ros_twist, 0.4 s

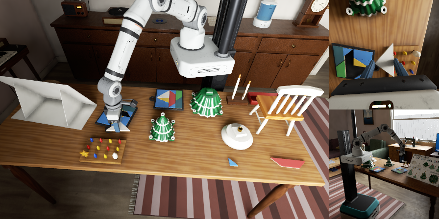R 522 432 109, 0 0 -100, 18 98 0, 54. Base. Camera 426 1018 774, -14 -69 -71, -98 19 2

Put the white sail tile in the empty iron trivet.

twist: {linear: {x: 0.025, y: -0.080, z: 0.000}, angular: {x: 0.00, y: 0.00, z: -0.58}}
gripper: {position: 0.044}
cmd_vel: {linear: {x: 0.000, y: 0.000}, angular: {z: 0.000}}
